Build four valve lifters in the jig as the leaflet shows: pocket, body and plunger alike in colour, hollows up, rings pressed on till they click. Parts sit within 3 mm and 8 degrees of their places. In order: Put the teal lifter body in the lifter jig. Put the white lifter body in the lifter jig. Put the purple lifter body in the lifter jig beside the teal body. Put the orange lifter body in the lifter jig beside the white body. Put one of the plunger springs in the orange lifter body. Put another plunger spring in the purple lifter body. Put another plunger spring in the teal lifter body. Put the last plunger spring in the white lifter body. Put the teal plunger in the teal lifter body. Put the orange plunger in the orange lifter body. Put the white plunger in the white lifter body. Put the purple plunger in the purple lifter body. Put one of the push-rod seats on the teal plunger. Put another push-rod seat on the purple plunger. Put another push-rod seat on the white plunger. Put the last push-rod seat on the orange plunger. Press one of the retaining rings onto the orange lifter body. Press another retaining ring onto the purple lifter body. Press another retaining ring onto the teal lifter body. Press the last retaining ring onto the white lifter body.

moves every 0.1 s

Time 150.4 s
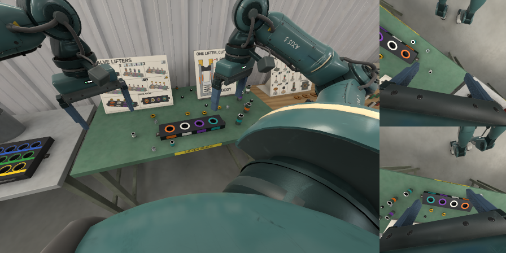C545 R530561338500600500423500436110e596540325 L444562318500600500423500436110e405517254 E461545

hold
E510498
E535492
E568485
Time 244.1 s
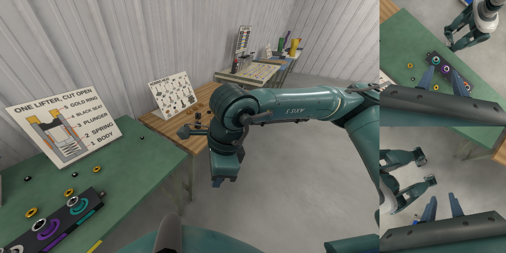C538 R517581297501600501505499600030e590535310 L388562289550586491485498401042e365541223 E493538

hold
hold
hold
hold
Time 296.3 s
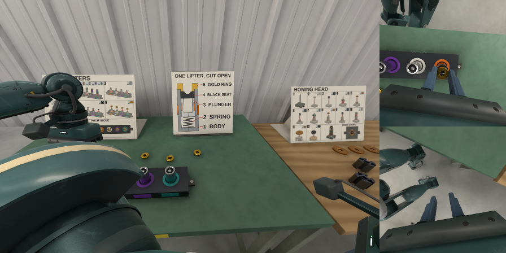C533 R563583261502600500578499562030e621537214 L425575308496596473401499512028e386526260 E542533

L499507496
L499507499
L500506500
L500505500
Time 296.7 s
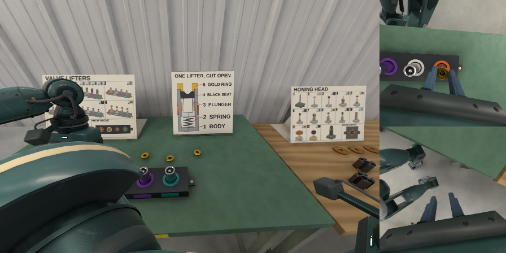C533 R563583261502600500578499562030e621537214 L425578307496596473401499512028e386526259 E542533

L500504500
L500504500
L500504500
L500505500
hold
L500502500
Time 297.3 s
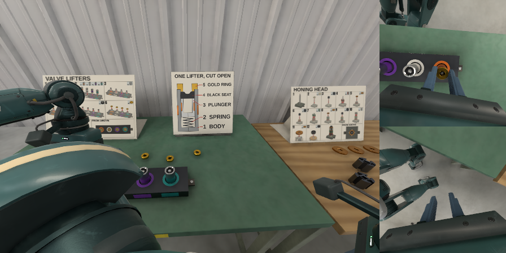C533 R563583261502600500578499562030e621537214 L425579307496596473401499512028e386527259 E542533

L500500500
L500499500
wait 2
L500499500500500500514
L500499500500500500512
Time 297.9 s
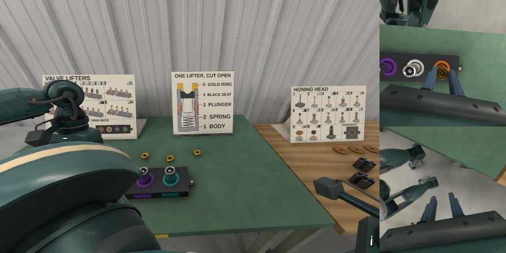C533 R563583261502600500578499562030e621537214 L425579307496596473401499512028e386526258 E542533

hold
hold
L501496501
L503489504
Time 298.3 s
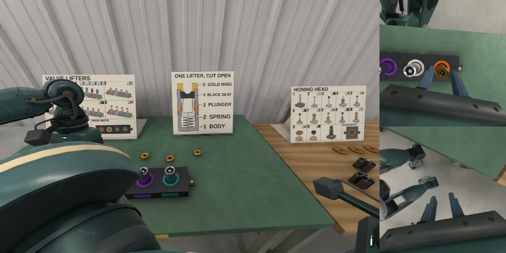C533 R563583261502600500578498562030e621537214 L425578307496596473401499512040e386526259 E542533

L508489510499501500500
L516496518
L523506525498501500512
L529514529498500500500
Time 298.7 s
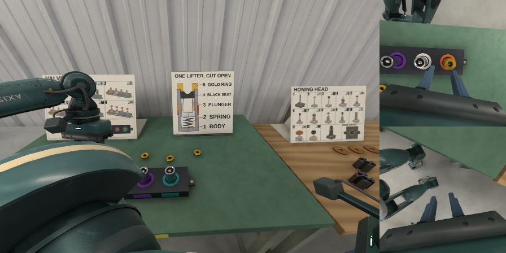C533 R563583261502600500578498562030e621537214 L431576314496596472401499513044e386524271 E542533

L532518531498500500500
L532517532498500501500
L532515534497499501500
L531513535498499500500
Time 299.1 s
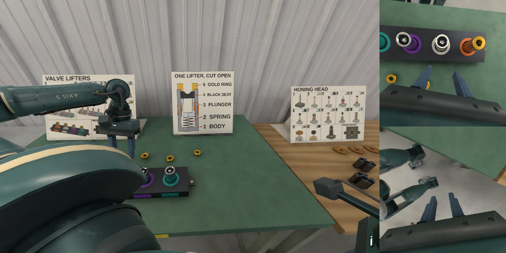C533 R563583261502600500578498562030e621537214 L443582326495595468401499513052e390528297 E542533

L528511532498500500500
L522508525
L515505517
hold
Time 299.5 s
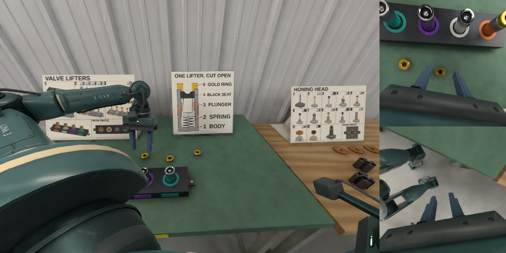C533 R563583260502600500578498562030e621537214 L454587339495594465401499513052e397535313 E542533

hold
hold
L500500500
L500504500
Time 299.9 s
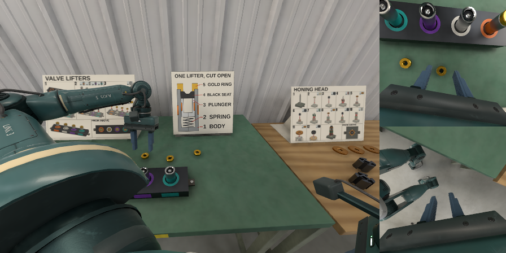C533 R563583261502600500578499562030e621537214 L455587339495594466401499513052e397535313 E542533

L500511500
L499516500499500500494
L500517500
L500514500500500499489
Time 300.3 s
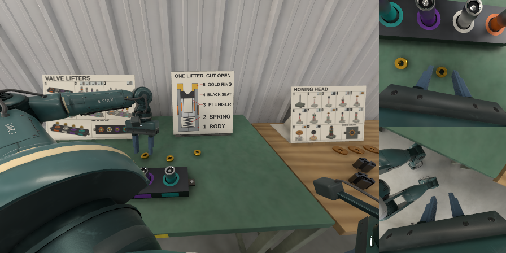C533 R563583261502600500578499562030e621537214 L455593339495594465401499513046e397535313 E542533

L500510500
L500505501
L500503500
L500501500
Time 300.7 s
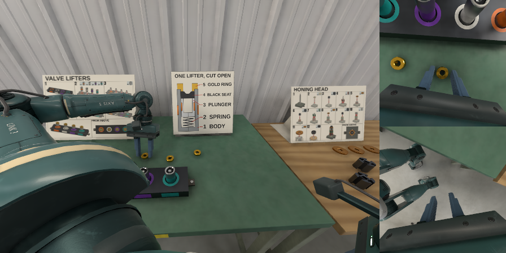C533 R563583261502600500578499562030e621537214 L455596339495594465401500513039e397535313 E542533

hold
L500500500500500500461
hold
L500500500
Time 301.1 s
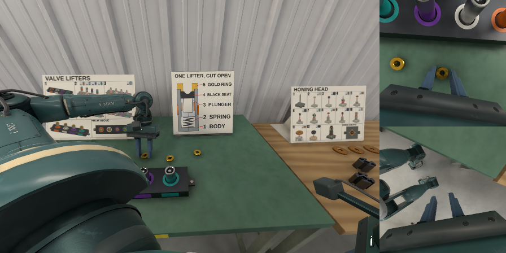C533 R563583261502600500578499562030e621537214 L455596339495594465401500513029e397535313 E542533

hold
hold
hold
L502489496
L505478490
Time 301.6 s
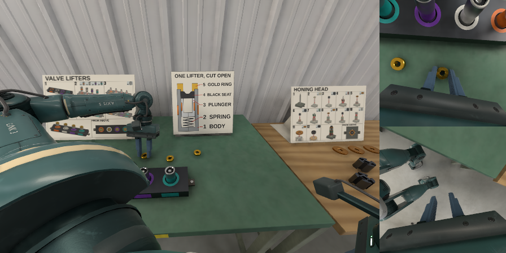C533 R563583260502600500578499562030e621537214 L455595339495594465401500513028e397535313 E542533

L510472478
L515472467
L518471461
L518470460e501506503
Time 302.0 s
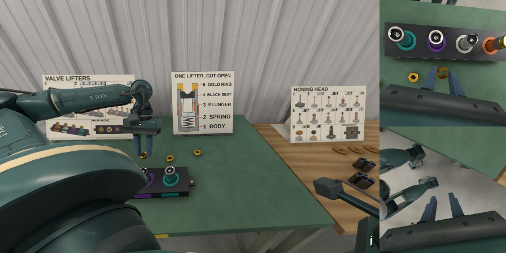C533 R563583261502600500578499562030e621537214 L461582327495594466401499513028e396534311 E542533

L515473465499499500500
L511479473
L507489485
hold
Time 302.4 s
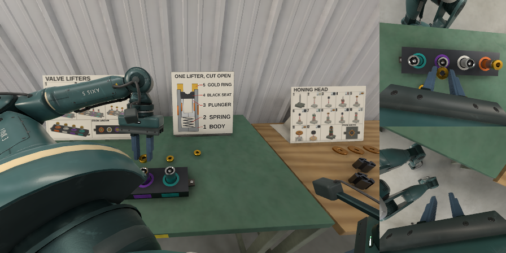C533 R563584261502600500578499562030e621537214 L465574315495594466401499512028e397537313 E542533

hold
L500500500
L500500499
L499501494
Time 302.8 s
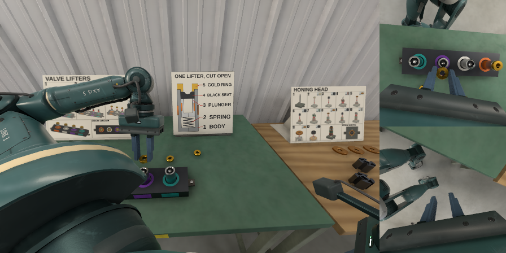C533 R563584261502600500578499562030e621537214 L466574315495594465401499512028e397537313 E542533

L499503490
L499505488
L499507489
L499508492
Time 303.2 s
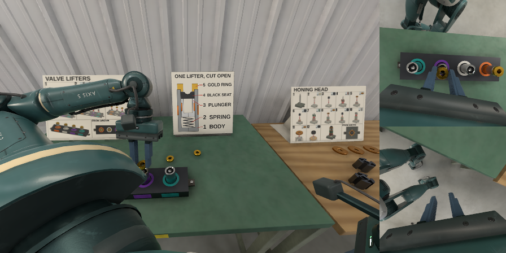C533 R563584261502600500578499562030e621537214 L465576310495594465401499512028e396535311 E542533

L499507496
L500506499
L500505500
L500505500
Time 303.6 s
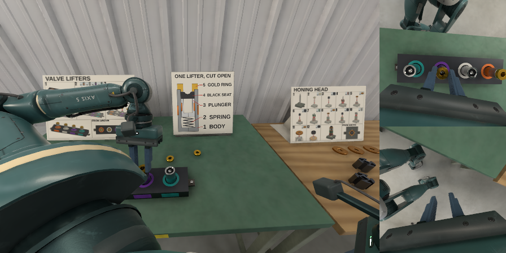C533 R563584261502600500578499562030e621537214 L465578309495594465401499512028e395535310 E542533

L500505500
L500504500
L500504501
L500505501
hold
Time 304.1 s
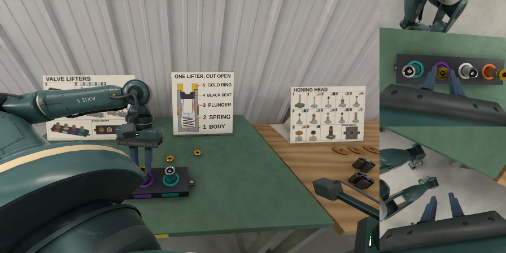C533 R563584261502600501578498562030e621537214 L465579310495594465401500512028e395534310 E542533

L500502500
L500500500
L500499500
hold
hold
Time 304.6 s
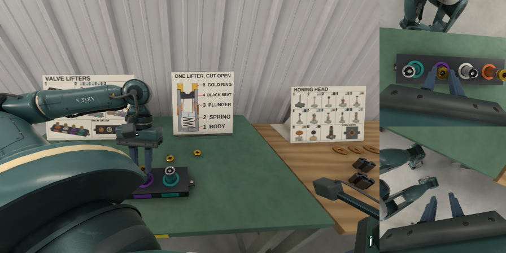C533 R563584260502600500578499562030e621537214 L465579309495594465401500512028e395534309 E542533

L500499501500500500514
L500499501500500500512
hold
hold
